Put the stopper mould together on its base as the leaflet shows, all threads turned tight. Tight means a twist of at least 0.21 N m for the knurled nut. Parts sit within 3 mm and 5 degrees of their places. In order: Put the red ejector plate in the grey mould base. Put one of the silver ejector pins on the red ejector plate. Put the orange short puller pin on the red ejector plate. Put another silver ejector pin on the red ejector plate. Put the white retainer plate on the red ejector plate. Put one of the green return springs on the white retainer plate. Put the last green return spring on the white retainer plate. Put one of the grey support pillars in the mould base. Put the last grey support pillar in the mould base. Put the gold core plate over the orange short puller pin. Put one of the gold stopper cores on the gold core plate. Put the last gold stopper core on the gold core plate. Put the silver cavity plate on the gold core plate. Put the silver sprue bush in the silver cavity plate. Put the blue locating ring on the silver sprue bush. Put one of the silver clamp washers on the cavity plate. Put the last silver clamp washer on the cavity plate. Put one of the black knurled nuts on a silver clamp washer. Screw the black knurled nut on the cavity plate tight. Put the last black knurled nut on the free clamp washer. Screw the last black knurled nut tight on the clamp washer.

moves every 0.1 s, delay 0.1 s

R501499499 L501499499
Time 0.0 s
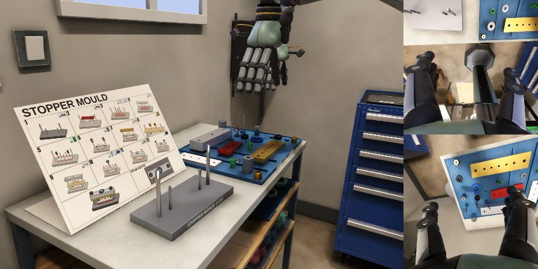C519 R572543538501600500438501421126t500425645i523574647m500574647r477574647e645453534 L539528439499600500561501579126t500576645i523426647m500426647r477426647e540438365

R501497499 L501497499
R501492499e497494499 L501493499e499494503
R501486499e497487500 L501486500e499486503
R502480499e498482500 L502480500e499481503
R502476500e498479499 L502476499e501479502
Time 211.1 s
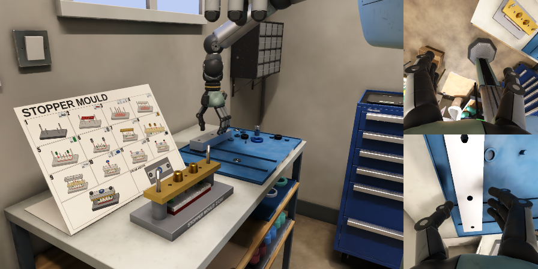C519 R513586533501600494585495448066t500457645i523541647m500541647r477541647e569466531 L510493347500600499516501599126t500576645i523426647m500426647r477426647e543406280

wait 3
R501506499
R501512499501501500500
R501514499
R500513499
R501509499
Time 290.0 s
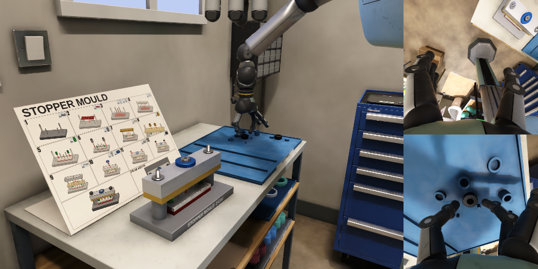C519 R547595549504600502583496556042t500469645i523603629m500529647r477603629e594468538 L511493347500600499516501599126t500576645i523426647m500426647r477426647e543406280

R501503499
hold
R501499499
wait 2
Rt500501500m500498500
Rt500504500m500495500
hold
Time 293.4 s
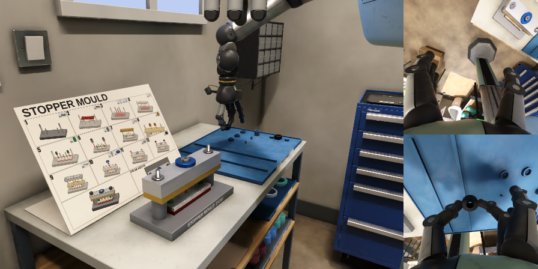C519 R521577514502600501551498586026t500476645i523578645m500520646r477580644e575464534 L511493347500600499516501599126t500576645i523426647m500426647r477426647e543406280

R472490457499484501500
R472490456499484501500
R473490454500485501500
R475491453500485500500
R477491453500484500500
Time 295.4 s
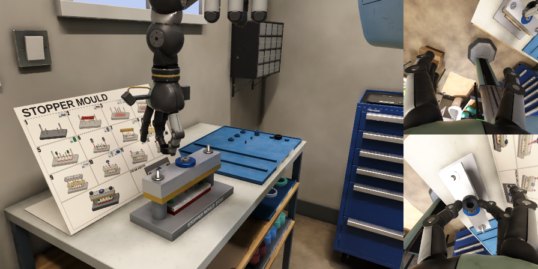C519 R480559409498600504440496580026t500476645i523578645m500520646r477579644e518455460 L510493346500600499516501599126t500576645i523426647m500426647r477426647e543406280

R498501484500495500500
R500503492
R501504497499499501500
hold
R501499502500500500500
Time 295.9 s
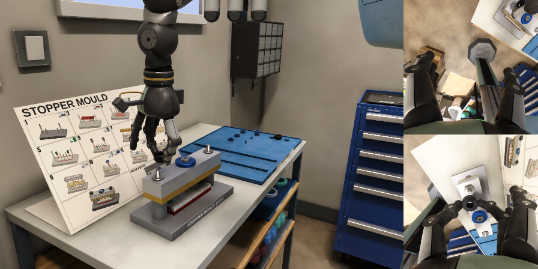C519 R479560402498600503434496575026t500476645i523578645m500520646r477579644e518456455 L510493346500600499516501599126t500576645i523426647m500426647r477426647e543406280

hold
hold
hold
R502499501
hold
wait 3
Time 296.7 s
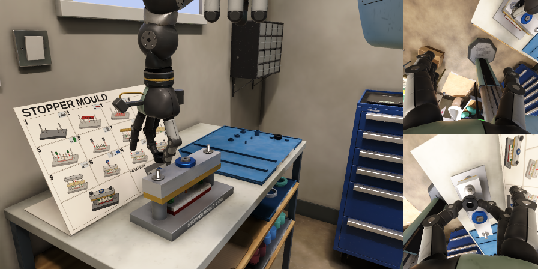C519 R479560402498600503434496575026t500476645i523578645m500520646r477579644e518456455 L510493346500600499516501599126t500576645i523426647m500426647r477426647e543407280

hold
hold
R502499502
R502500503
hold
R502499501
hold
Rm500483494r500499501
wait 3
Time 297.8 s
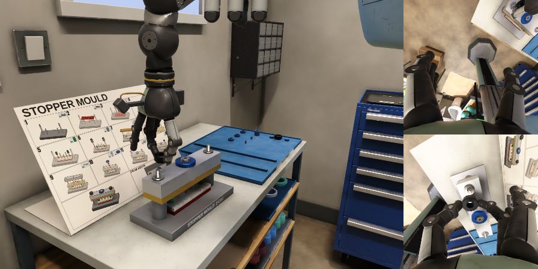C519 R479560403498600503434496575026t500476645i523578645m500520646r477578645e518456455 L510493346500600499516501599126t500576645i523426647m500426647r477426647e543407280

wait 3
R499502499
R497506497499499501500
R497508497
R497508498
R499507500
R501506501
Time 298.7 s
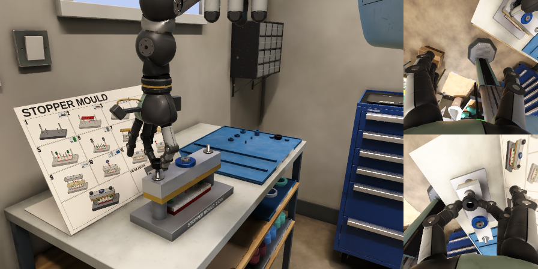C519 R477564401497600503434496575026t500476645i523578645m500520646r477578645e517459453 L510493346500600499516501599126t500576645i523426647m500426647r477426647e543407280

R501505501
R501505501
R502504501
R502503501
R501501501499500499500
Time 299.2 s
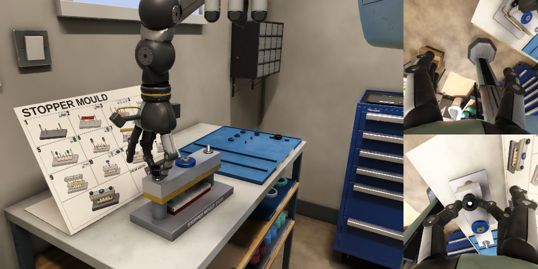C519 R477567401497600503434496575026t500476645i523578645m500520646r477578645e517461452 L510493346500600499516501599126t500576645i523426647m500426647r477426647e543406280

R502500500499501497500
hold
hold
hold
R502500501
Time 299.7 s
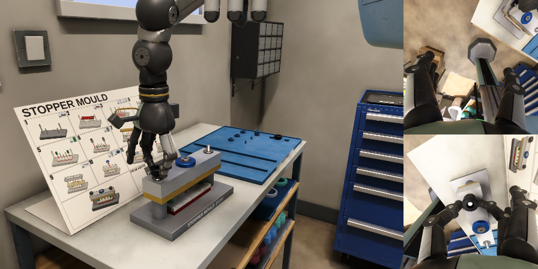C519 R477568401500600502434498576026t500476644i523578645m500520646r477578645e517461451 L510493346500600499516501599126t500576645i523426647m500426647r477426647e543407280

Rt500503501i500506497m500496501r500506497
Rt500506501i500508496r500508496
Rt500506501i500508496r500508496
Rt500507500i500508495m500495500r500508495
Rt500509498i500508495r500508495
Rt500510497i500508495m500495500r500508495
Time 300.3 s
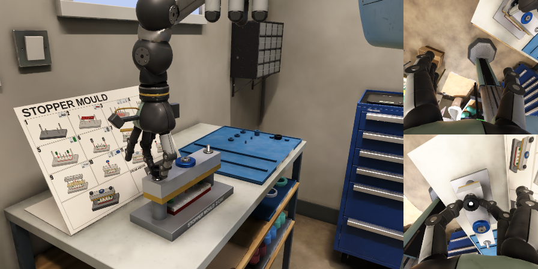C519 R477567400500600502434499575027t500478646i523589639m500523649r477589639e517461451 L511493346500600499516501599126t500576645i523426647m500426647r477426647e543406280

R501501502t500510496i500507495m500495500r500507495
Rt500508496i500507495m500495500r500506495
hold
hold
hold
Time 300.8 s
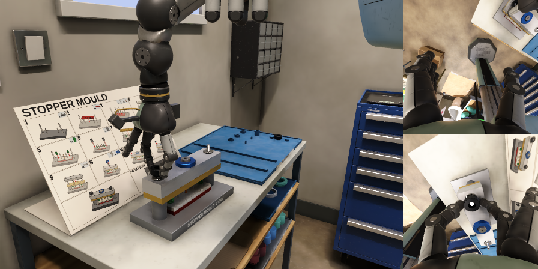C519 R477568400500600502434499575027t500479645i523599632m500524650r477598633e517461451 L510493346500600499516501599126t500576645i523426647m500426647r477426647e543406280

R500500503500511500500t500500501i500504496r500506495
R500500503500524500500m500495500
R501500503500538501500t500501500i500505496m500496500
R501500502500548501500t500503499i500505495
R501500502500552500500t500506498i500504496e501511500
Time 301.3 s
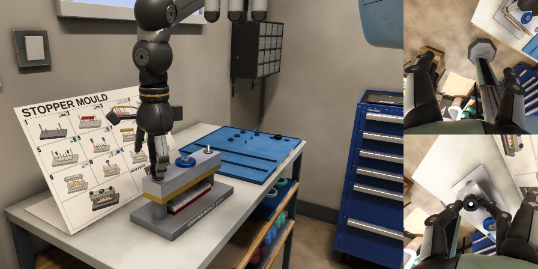C519 R477568401500600501482499598028t500476646i523603629m500523650r477603628e518466453 L510493346500600499516501599126t500576645i523426647m500426647r477426647e543406280

R501499502500553500500t500508496i500501499m500497500e501504499
R501499502500553501500e500500499
R501499502500552501500e500499499
R501499502500552500500t500502500
R502498502500553500500t500502501e499502496
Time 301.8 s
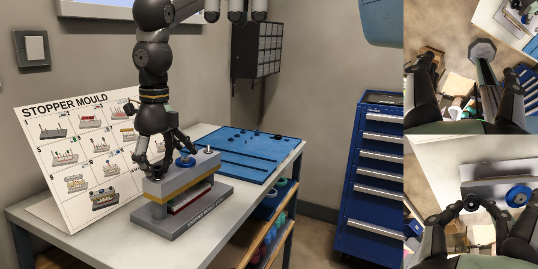C519 R477568400500600501573499568028t500478644i523604628m500523651r477603628e518467453 L510493346500600499516501599126t500576645i523426647m500426647r477426647e543406280

R502498502500552500500t500503501m500496500e500497497
R502499502500552501500t500505500e500500499
R502499501500552501500t500507499e499501497
R502499501500553500500t500508498e500502497
R502499501500553500500e501502498
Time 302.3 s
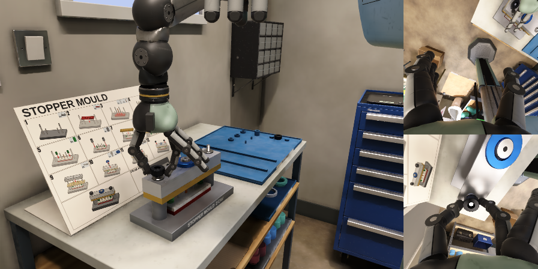C519 R477568401500600502597501474027t500478646i523604628m500523652r477603628e518467453 L510493346500600499516501599126t500576645i523426647m500426647r477426647e543406280

R502499501500552500500e500498496
R502499501500552500500e500499496
R503499500500553501500e500502498
R502499500500553501500e501501499
R502499500499552500500e500501499
